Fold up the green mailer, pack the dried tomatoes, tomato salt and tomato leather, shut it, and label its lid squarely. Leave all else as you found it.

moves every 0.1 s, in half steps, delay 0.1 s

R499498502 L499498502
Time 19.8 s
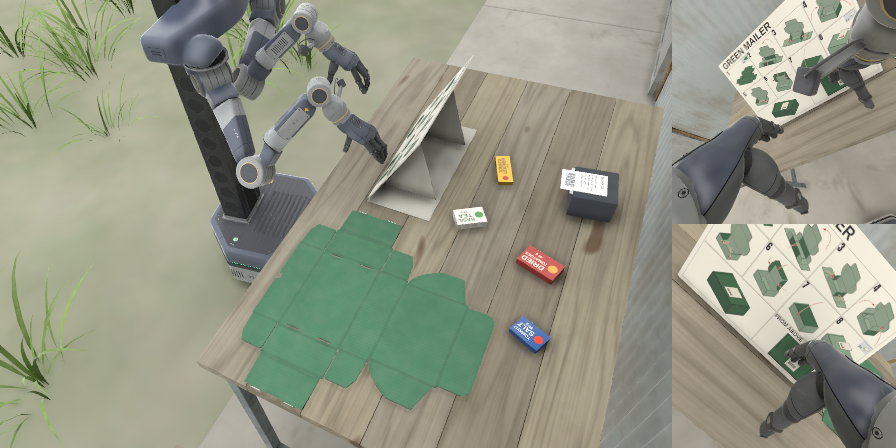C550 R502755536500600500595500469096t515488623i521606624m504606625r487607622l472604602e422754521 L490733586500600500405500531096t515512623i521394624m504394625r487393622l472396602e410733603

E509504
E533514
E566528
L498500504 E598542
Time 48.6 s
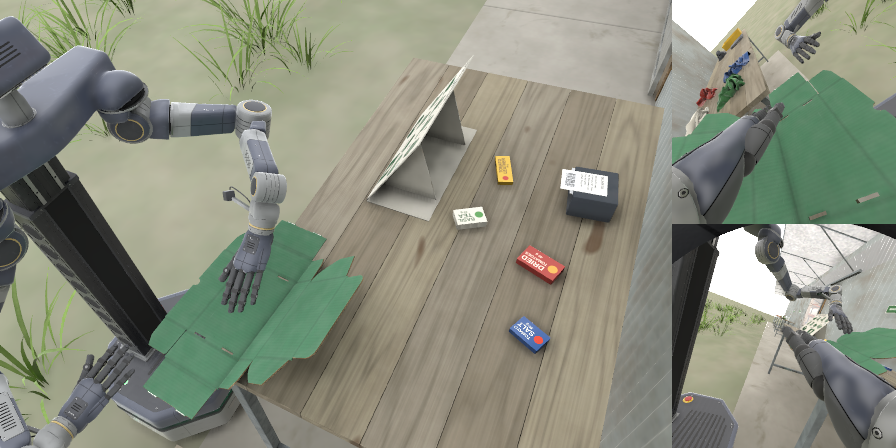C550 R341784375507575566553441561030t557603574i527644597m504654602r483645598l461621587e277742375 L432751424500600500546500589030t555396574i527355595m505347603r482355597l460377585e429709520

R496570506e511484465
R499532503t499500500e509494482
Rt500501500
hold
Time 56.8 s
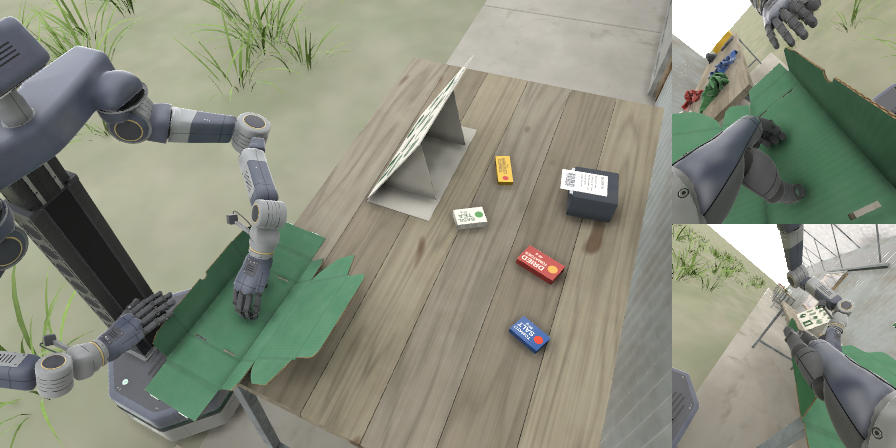C550 R362764395523591534551458575030t555604574i527644597m504654602r483645597l459624583e263711359 L428770423501600500551500586074t515497624i520408625m504407624r487405621l472404607e426718518

R453488479e477448503
Re495478498
Lt500502500
R501500502
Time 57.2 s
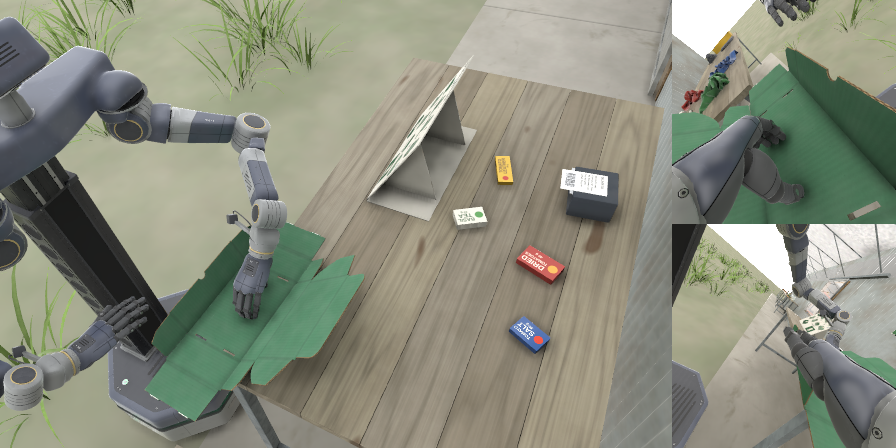C550 R353761392524591535549457576030t555604574i527644597m504654602r483645597l460623585e260704359 L428770423501600500551500586074t515497624i520409625m504407624r487405621l472404607e426718518

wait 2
Rt500499501i500498502m500498502
Rt500495507i501492508m500479516r500492508l500499502
Rt497488513i501482516m500422521r503447524l502480514
Rt489482517i502477518m501393483r506403501l511435514
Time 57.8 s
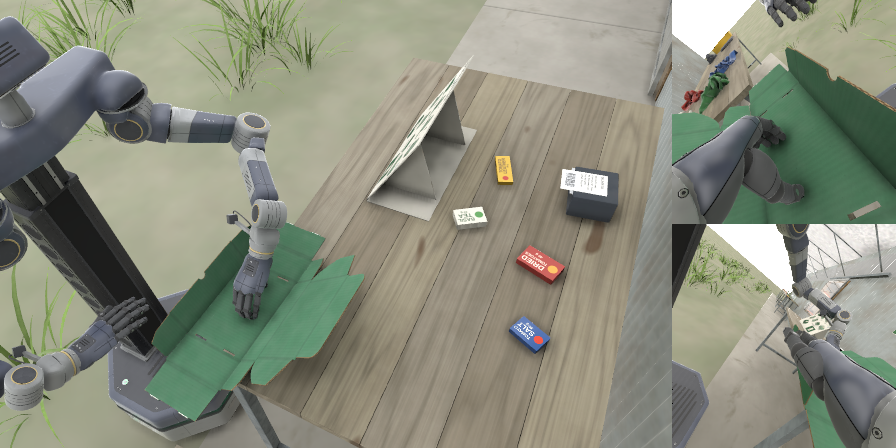C550 R353761392523591535549458576023t555601579i528638602m504639614r483639603l460622587e260704359 L428770423501600500551500586074t515497624i520409625m504407624r487405621l472404607e426718518

Rt478481513i501476515m501417445r507408458l517418480
Rt482489506m501465446r507449443l513441454
Rt490496500i500491504l509479460
Rt498497500m500500493r500499488
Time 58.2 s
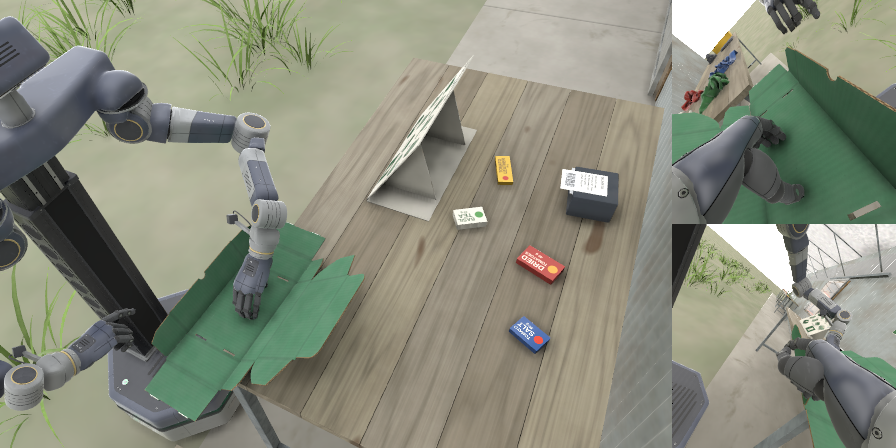C550 R353761392523591535549458576000t533582593i529611620m505540568r491537566l477536561e260704359 L428770423501600500551500586074t515497624i520409625m504407624r487405621l472404607e426718518

Rt499496502m500501495r499500494l501501495
R515514490t500496502r499501495l500501496 L498522505
R539540471500498500500m500500498l500501497 L498524505
R557560458t500499500 L498526505
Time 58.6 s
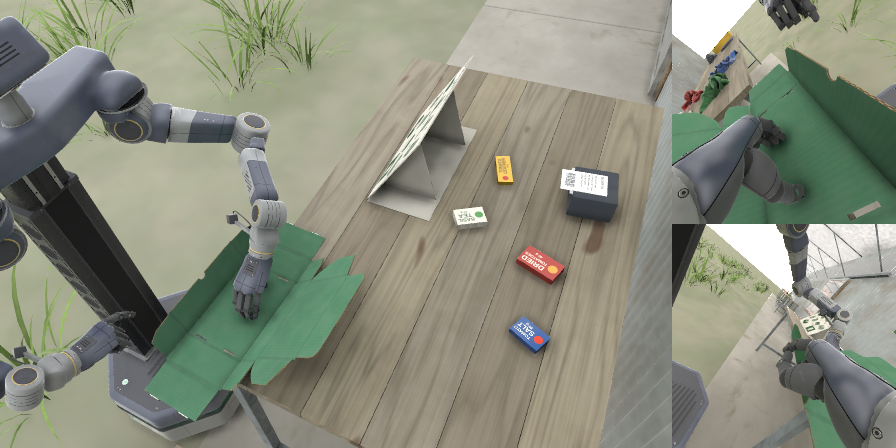C550 R356764390523591535549458576000t533578595i529610621m505541564r490537559l478537555e264708356 L428770423501600500551500586074t515497624i520409625m504408624r487405621l472404607e426718518

R564564454e572548465 Li501498500
R561544456500498500500e567532468 L499526507
R552508456e554510470
R551482463498496501500e553494468
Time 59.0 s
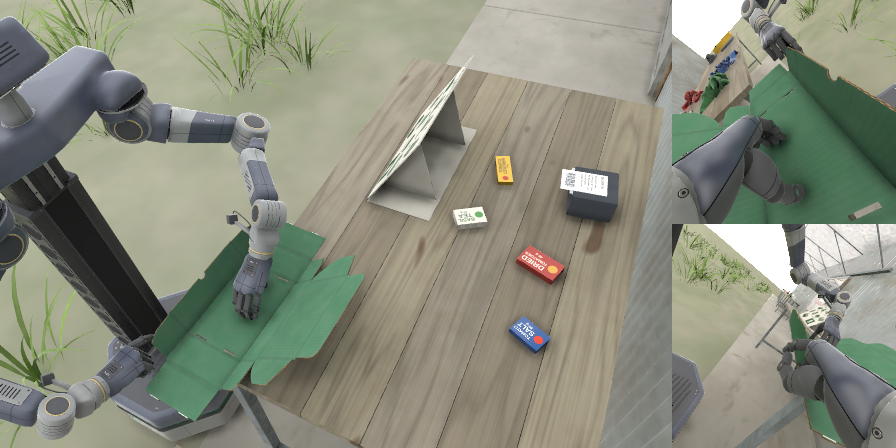C550 R369775380522590537548457577000t533578594i529610621m505540564r490538559l478537555e279715349 L428770422501600500551500586074t516498624i521409625m504408624r487405621l472404607e426718518

R559474475498490501500e568492466
R569474490500484500500e581492465
R572476506499482498500i499500500e587492469
R570480523497482499500e585492477
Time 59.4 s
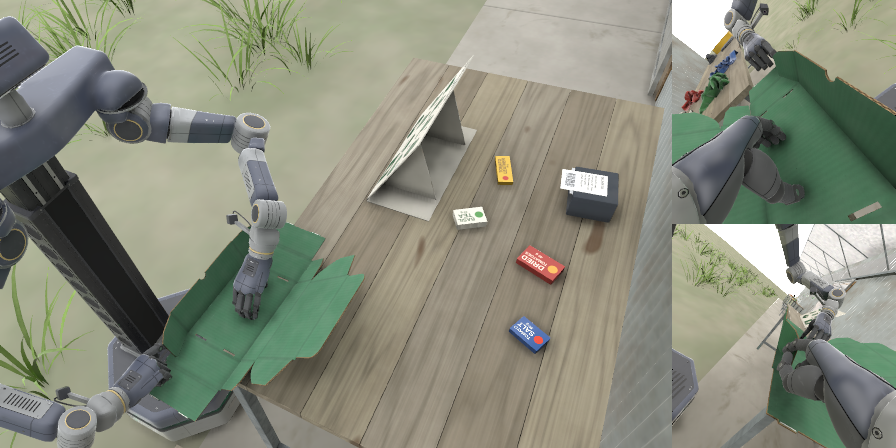C550 R382770375519590538540457581000t533578594i529609621m505540564r490538559l478537555e296713342 L428770422501600500551500586074t516498624i521409625m504408624r487405621l472404607e426718518

R562484538496480502500i499501500e584492484
R552490550493478504500i499501500e581486488
R544494556486478503500i499502500e580478490
R531496561481476503500e571472493
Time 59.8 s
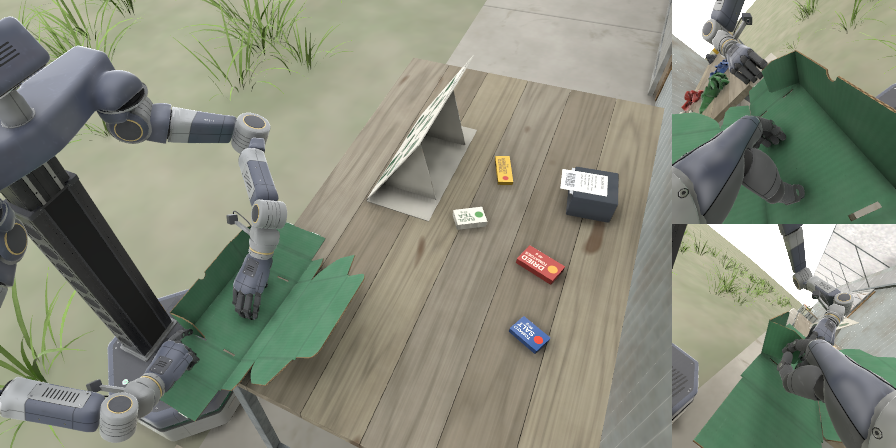C550 R395767384511592537527462588000t533578594i529609622m505540564r490538559l478537555e314710339 L428770422501600500551500586074t516498624i521409625m504408624r487405621l472404607e426718518

R515502564479476504500i500502499e562474498
R502508530487490502500i500502499e529486499
R498508470502514499500i500502499
R492506428510530497500
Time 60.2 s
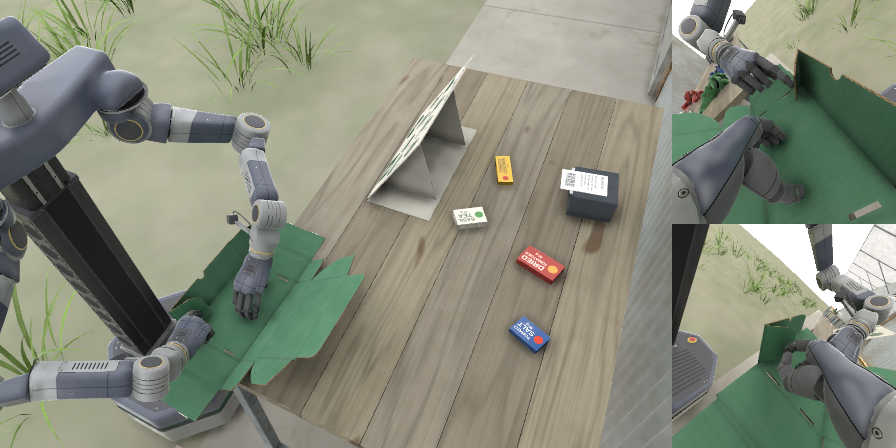C550 R397768392506596527518472594000t533578594i528610621m505540564r490538559l478537555e320707338 L428770423501600500551500586074t516497624i521409625m504407624r487405621l472404607e426718518

R484504416513534495500i501501500e430522504
R478504417513534495500i501500500e428518508
R468504420512534496500e425516511
R470506419509534495500i500499500e429514514
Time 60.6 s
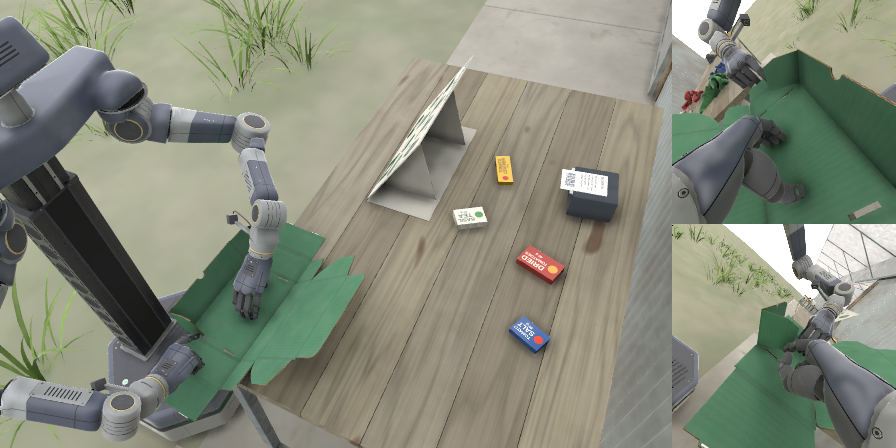C550 R394768373516593534540462584000t533578594i529611621m505540564r490538559l478537555e303711340 L428770423501600500551500586074t516497624i521409625m504408624r487405621l472404607e426718518

R481506418507534496500i500499500e448514513
R507508420504532498500e480514510
R537510427502528499500e516510501
R561516435500520500500e553506493
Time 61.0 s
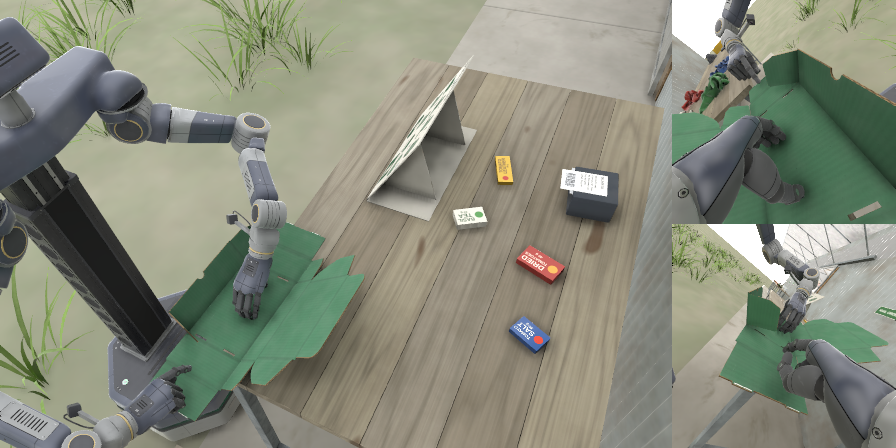C550 R393770355527590533558457569000t533578594i529610621m505540564r490538559l478537555e299714342 L428770423501600500551500586074t515497624i520409625m504408624r487405621l472404607e426718518

R577520445
R580522468498504501500e592522505
R573522499
R549514522
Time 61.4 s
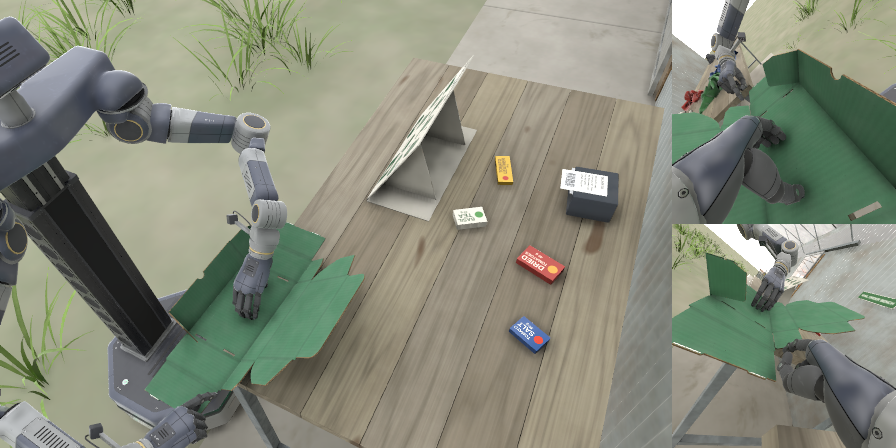C550 R409774346529590531563457565000t533578594i529610621m505540564r490538559l478537555e317718342 L428770422500600500551500586074t516497624i521409625m504408624r487405621l472404607e426718518

R516500539497502499500
R489484548499506498500
R475470557500508500500
R477466570498508501500e440490497
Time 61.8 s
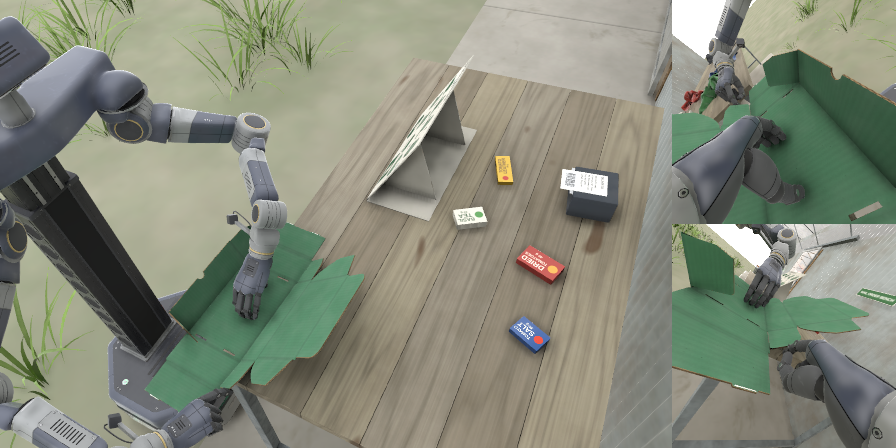C550 R411773352531590530566457562000t533578594i526605623m505540564r490538559l478537555e309719343 L427770422501600499551500586074t516498624i521410625m504409624r487405621l472404607e426718518

R490466568498510501500i503504499e451484496
R501474567500514500500i502503499e465488498
R510486569500520500500e475490499
R517496568500528500500i501502499e485486497
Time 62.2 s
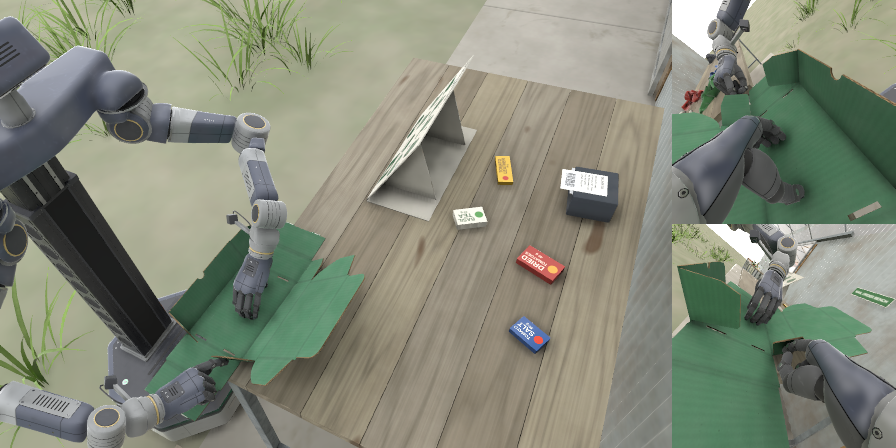C550 R410767367534591526572458555000t533578594i529610621m505540564r490538559l478537555e301716342 L428770423501600500551500586074t515497624i521409625m504408624r487405621l472404607e426718518

R520506562500534500500e499474489
R523514554500534500500
R530522545500534500500i500502499
R516516528498524501500 L499508507
